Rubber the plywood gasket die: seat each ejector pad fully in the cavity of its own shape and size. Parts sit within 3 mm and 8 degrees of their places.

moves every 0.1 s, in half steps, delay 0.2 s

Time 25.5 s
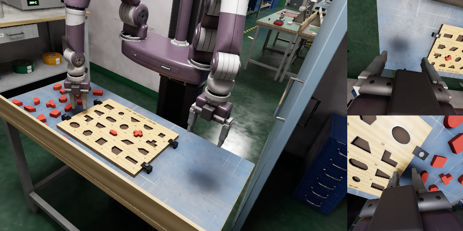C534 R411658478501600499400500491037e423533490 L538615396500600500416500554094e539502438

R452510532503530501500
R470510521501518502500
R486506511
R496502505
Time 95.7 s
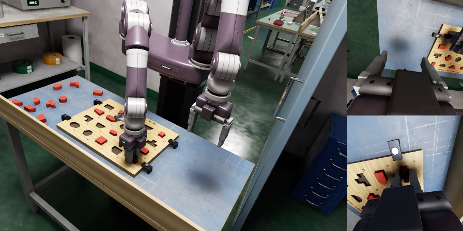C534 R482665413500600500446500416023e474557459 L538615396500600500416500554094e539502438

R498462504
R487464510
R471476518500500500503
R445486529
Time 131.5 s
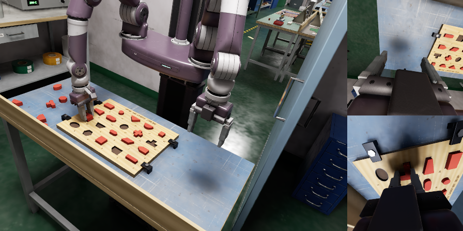C534 R425663467511599502554492584029e426539481 L538615396500600500416500554094e539502438

R502510503496500517500
hold
hold
hold
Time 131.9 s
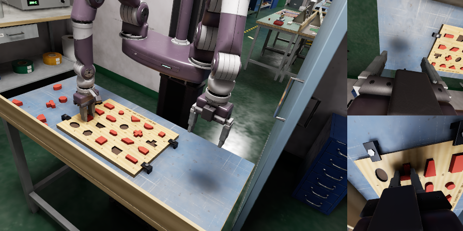C534 R425665468500600500555500584029e429539477 L538616396500600500416500554094e539502438

R499502503501500502512
R499496503
R499480503500500500500
R499464506
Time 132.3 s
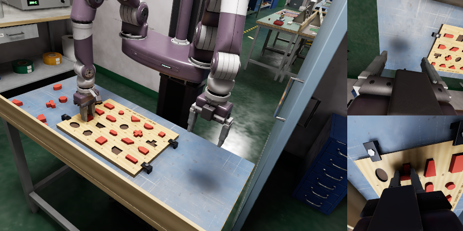C534 R425665468500600500554500584037e429539476 L538615396500600500416500554094e539502438

R490466514500492500500
R475478525500482500503
R455488542500468500500
R435494559499456498500e446494557 Le498500497
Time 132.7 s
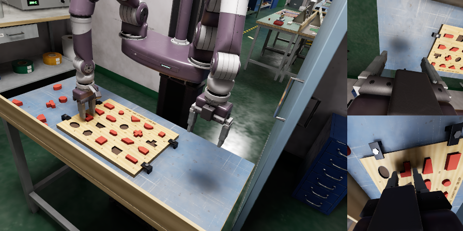C534 R424660468500600500553500585041e428533476 L538615396500600500416500554094e539502438

R418496577499446498500e436500579 Le498500497
R405498590500442500500e430502588 Le498500497
R401500594500440500500e422504586
R398502589499440498503e427508587
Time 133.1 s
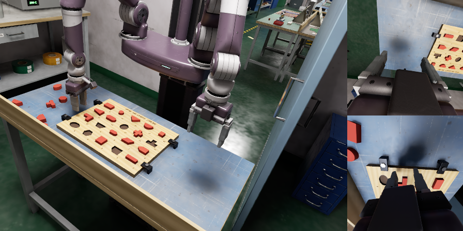C534 R413658477500600500530500595044e417532488 L538616396500600501416500554094e539502438

R408502576499444498500e445510579 Le499502498
R426506562500450500500
R451510547501464502500
R473512529501480502500
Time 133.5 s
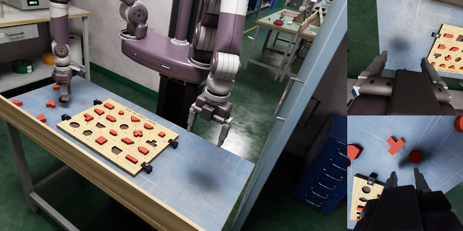C534 R392658496501600500488501599047e403533505 L538615396500600500416500554094e539502438

R487506513501490502500
hold
hold
hold
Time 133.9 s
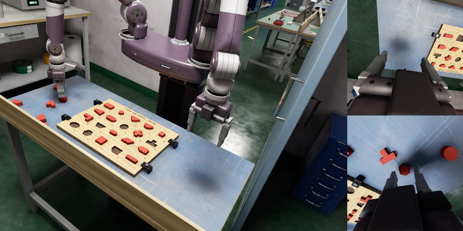C534 R383661504501600500465500594047e398536511 L538615396500600500416500554094e539502438

hold
hold
hold
R502498499
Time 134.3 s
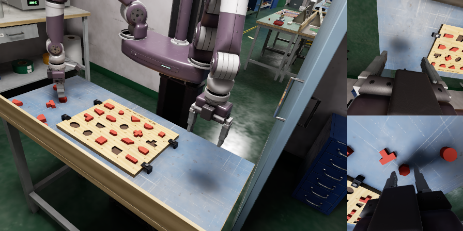C534 R383661504500600500465500594047e398536511 L538615396500600500416500554094e539502438

hold
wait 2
R504512500
R506526499
R506532499
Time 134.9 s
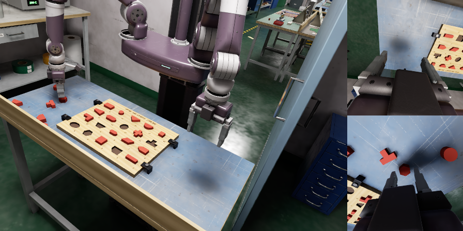C534 R383661504500600500465500594047e398536511 L538615396500600500416500554094e539502438

R503528501498500501492
R501518502
R502508503500500500460
R501502502500500500460
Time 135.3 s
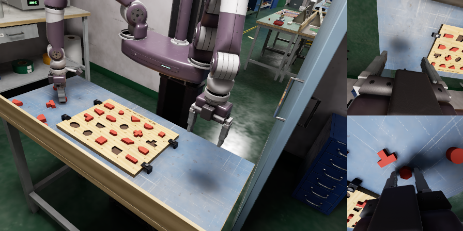C534 R384667503500600500465500594046e397541509 L538615396500600500416500554094e539502438

hold
R501500502
R501498502
R501480502
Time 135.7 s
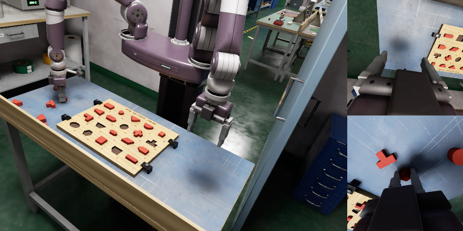C534 R384668503500600500465500594029e397542509 L538615396500600500416500554094e539502438

R503460501
R511452491
R521460477500498500500
R535472457500496500500
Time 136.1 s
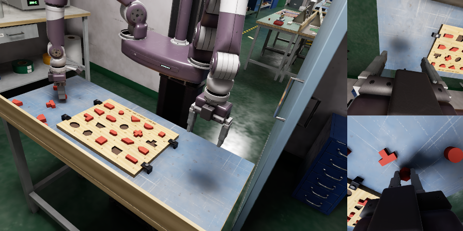C534 R384662503500600500465500594029e398538510 L537615396500600500416500554094e539502438

R549482439500496500500
R562490422500496500500
R572494411500496500500
R578498405499494498500
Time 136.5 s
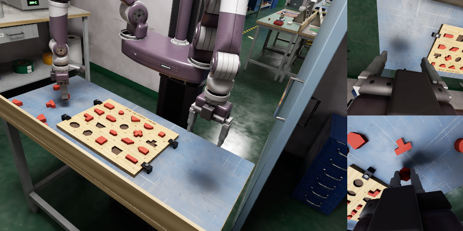C534 R392657493499600500463500593029e404532503 L538615396500600500416500554094e539502438

R578498405499494498500
R578500405499494498500
R576500403
R578500402497496499500
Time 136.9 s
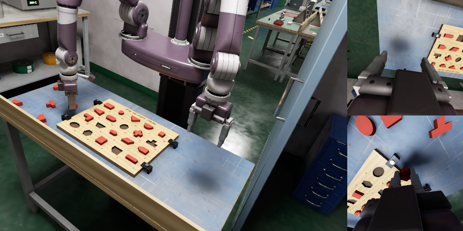C534 R408657473499600501459499591029e417532488 L538615396500600500416500554094e539502438

R576502406499494498500
R567504418504494495500
R556508435506496491500
R539510457508498490500
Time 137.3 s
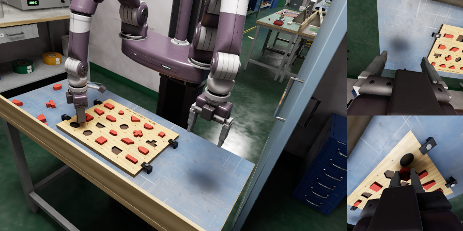C534 R424657453500600501456499590029e432534476 L538615396500600500416500554094e539502438

R523512476506498491500
R510508489504498495500
hold
hold
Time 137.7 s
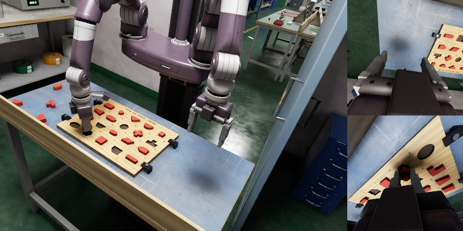C534 R431660444505600507454496589029e438540470 L538615396500600500416500554094e539502438

hold
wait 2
R498498504
hold
hold
